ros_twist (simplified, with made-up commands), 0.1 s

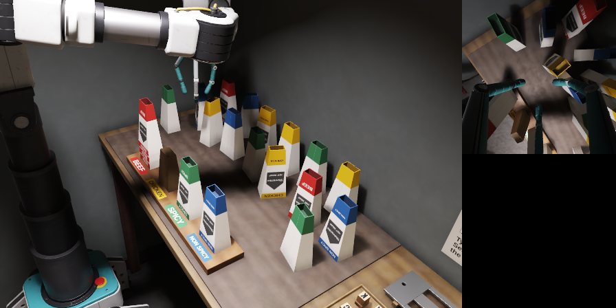R 527 2 1023, -2 0 -100, 53 -85 -1, 69, tips 0 -41 199, 35 20 199, -35 20 199. Base. Camera -37 -1039 1616, 46 67 -58, 84 -55 3

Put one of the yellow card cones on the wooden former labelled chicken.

twist: {linear: {x: 0.152, y: 0.019, z: -0.054}, angular: {x: 0.01, y: -0.02, z: -0.51}}
gripper: {position: 0.069}
thumb: {thumb_x: 0.000, thumb_y: 0.000, thumb_z: 0.000}
index: {index_x: 0.000, index_y: 0.000, index_z: 0.000}
middle: {middle_x: 0.000, middle_y: 0.000, middle_z: 0.000}
cmd_vel: {linear: {x: 0.000, y: 0.000}, angular: {z: 0.00}}
